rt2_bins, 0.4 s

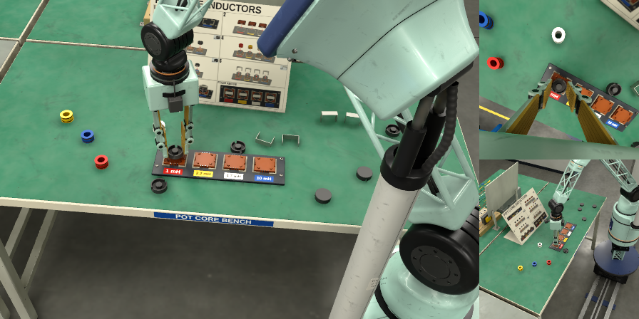R 609 386 61, 0 0 -100, 0 -100 0, 40. Base. Camera -373 542 1065, 65 -22 -73, -28 -96 5

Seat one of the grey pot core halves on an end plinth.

0 128 128 120 128 128 128 216 128 128 128
